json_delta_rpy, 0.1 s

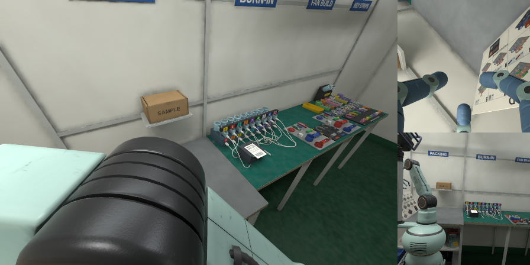R 435 374 366, 54 -42 -73, 8 89 -45, 44, tips 0 -30 147, 26 15 147, -26 15 147. Base. Camera 51 171 730, 71 -38 -59, -47 -88 0

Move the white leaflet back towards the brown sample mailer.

{"base": {"forward": 0.9, "left": 3.0, "turn_left": 0.0}}
